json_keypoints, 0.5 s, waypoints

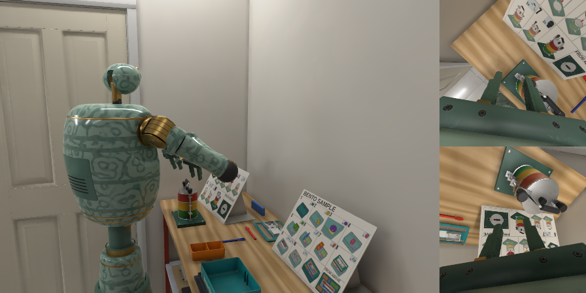R 389 -112 1117, 35 13 -93, 2 99 15, 37. L 478 104 1116, 34 -10 -93, -5 -99 9, 38. Base. Camera -785 -1116 1539, 80 58 -17, 59 -81 0
{"right": {"points": [347.1, -128.0, 1228.3, 388.4, -140.3, 1112.6, 389.3, -83.5, 1121.2]}, "left": {"points": [437.6, 116.7, 1228.2, 476.9, 75.3, 1118.6, 480.0, 133.4, 1113.4]}, "base": [0.0, 0.0, 0.000]}

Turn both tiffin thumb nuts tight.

{"right": {"points": [347.1, -128.0, 1228.3, 388.4, -140.4, 1112.7, 389.3, -83.6, 1121.2]}, "left": {"points": [436.1, 116.0, 1228.7, 475.4, 74.5, 1119.1, 478.6, 132.6, 1113.9]}}
